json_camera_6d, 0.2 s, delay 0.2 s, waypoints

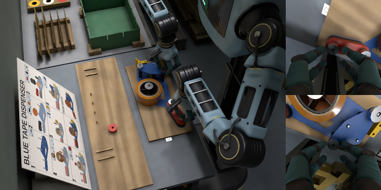R 96 -117 1314, 7 56 82, -63 -62 47, 32, tips 19 -24 131, 19 24 131, -19 24 131, -19 -24 131. L 158 65 1205, 7 56 82, -64 -61 47, 32, tips 18 24 131, 19 -24 131, -19 -24 131, -19 24 131. Base. Camera 1063, -1 -61 -79
{"right": {"position": [0.096, -0.117, 1.314], "rotation": [-0.773, 0.552, -0.312, -0.630, -0.616, 0.473], "gripper": 0.032, "thumb": [0.019, -0.024, 0.131], "index": [0.019, 0.024, 0.131], "middle": [-0.019, 0.024, 0.131], "ring": [-0.019, -0.024, 0.131]}, "left": {"position": [0.158, 0.065, 1.205], "rotation": [-0.769, 0.557, -0.314, -0.635, -0.610, 0.473], "gripper": 0.032, "thumb": [0.018, 0.024, 0.131], "index": [0.019, -0.024, 0.131], "middle": [-0.019, -0.024, 0.131], "ring": [-0.019, 0.024, 0.131]}, "base": [0.000, 0.000, 0.000]}

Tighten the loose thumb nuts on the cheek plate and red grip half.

{"right": {"position": [0.080, -0.121, 1.318], "rotation": [0.135, 0.836, -0.532, -0.991, 0.108, -0.082], "gripper": 0.032, "thumb": [0.019, -0.024, 0.131], "index": [0.019, 0.024, 0.131], "middle": [-0.019, 0.023, 0.131], "ring": [-0.019, -0.024, 0.131]}, "left": {"position": [0.142, 0.061, 1.208], "rotation": [0.137, 0.835, -0.533, -0.991, 0.114, -0.076], "gripper": 0.032, "thumb": [0.018, 0.024, 0.131], "index": [0.019, -0.024, 0.131], "middle": [-0.019, -0.024, 0.131], "ring": [-0.019, 0.024, 0.131]}, "base": [0.000, -0.001, 0.000]}
